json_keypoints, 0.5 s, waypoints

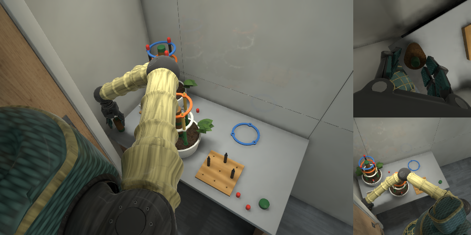R 602 359 91, 0 0 -100, 54 -84 0, 62. Base. Camera 37 -346 1051, 56 30 -77, 37 -93 -10
{"arm": {"points": [602.3, 359.8, 210.6, 580.3, 393.7, 90.5, 624.3, 325.0, 90.7]}, "base": [0.0, 0.0, 0.000]}

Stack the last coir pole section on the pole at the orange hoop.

{"arm": {"points": [602.2, 359.6, 207.4, 580.6, 393.7, 87.3, 624.4, 324.9, 87.6]}}
